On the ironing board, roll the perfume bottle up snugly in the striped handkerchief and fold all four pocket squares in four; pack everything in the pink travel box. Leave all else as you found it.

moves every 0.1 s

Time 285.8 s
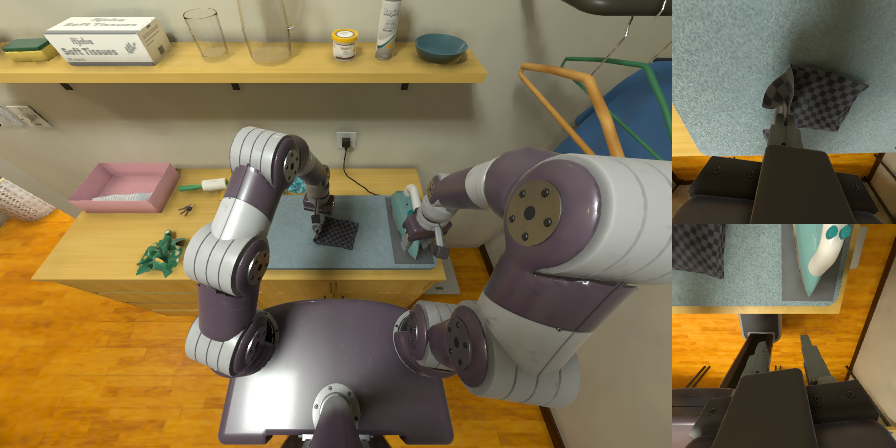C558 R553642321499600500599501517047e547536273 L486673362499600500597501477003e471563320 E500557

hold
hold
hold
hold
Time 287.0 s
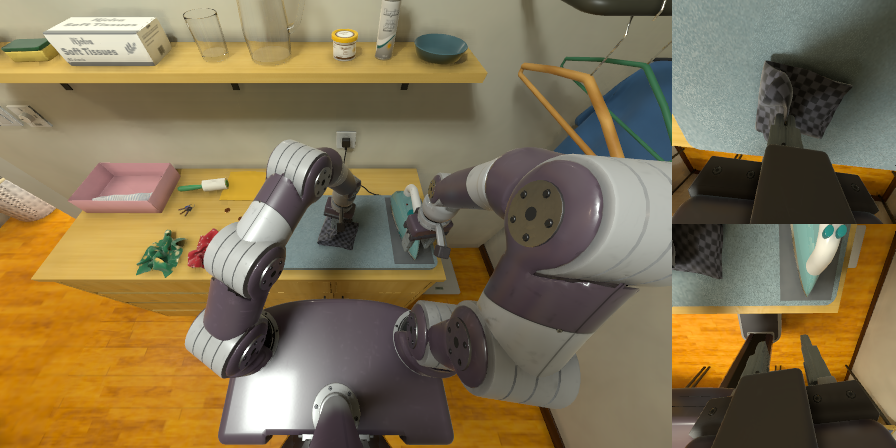C558 R553642322500600500599500517047e547536273 L499678360483598504596518478003e484568318 E500557

L515512495503501509500
L513512496502501507500
L510511497501500505500
L508510497501500504500
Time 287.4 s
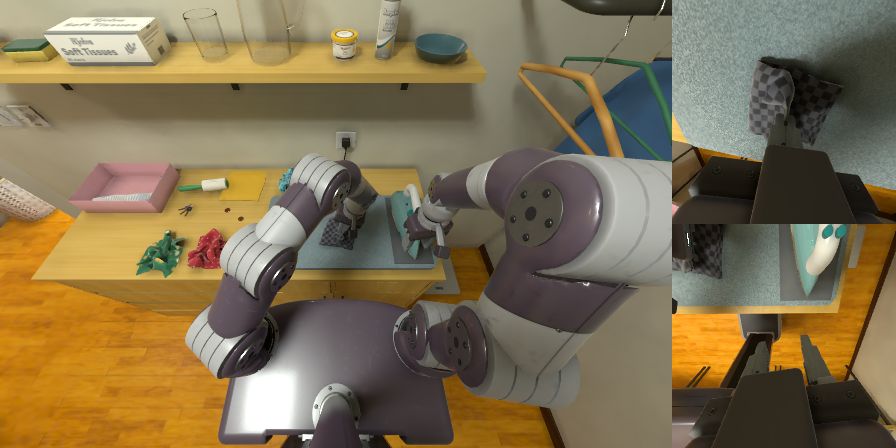C558 R553642322500600500599500517047e547536273 L504683359473596506594528478003e491575318 E500557

L507510497501500504500
L506509497502500504500
L504508497501500504500
L501505498
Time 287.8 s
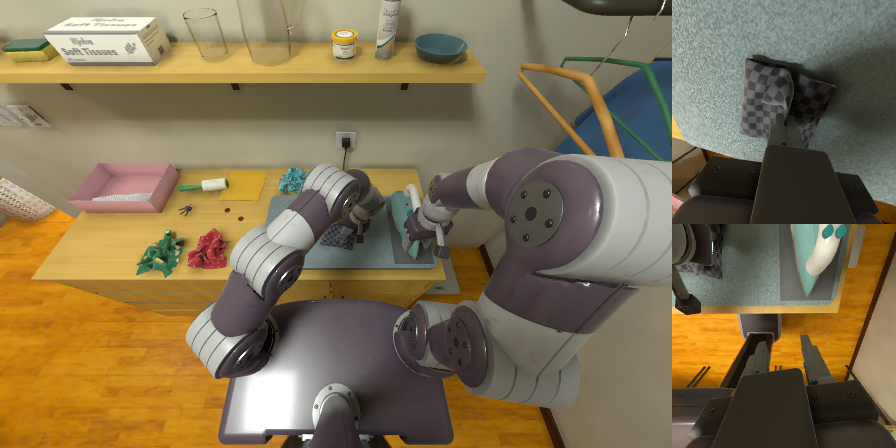C558 R553642322500600500599500517047e547536273 L507687358467594507592534478003e496580318 E500557

L500501499501500501500
hold
hold
L499499499
hold
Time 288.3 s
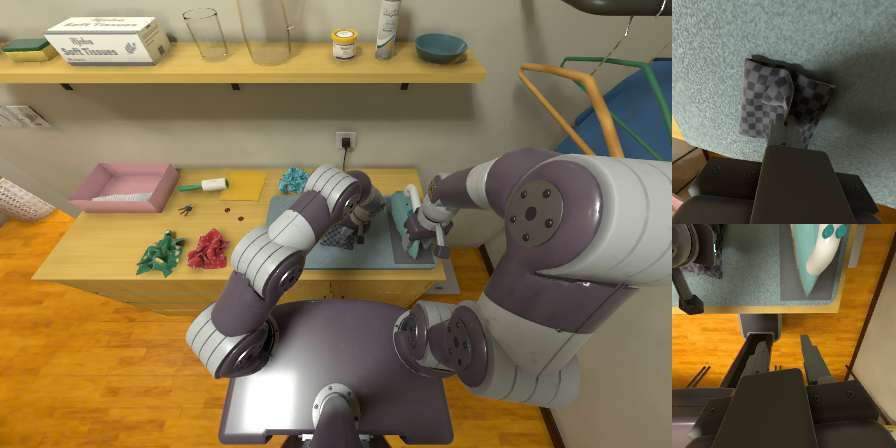C558 R553642322500600500599500517047e547536273 L507687358467594508592534479003e497581318 E500557

L500500499499500498529
L503500498498500495500
L506500498498500493500
L507501498498500492500
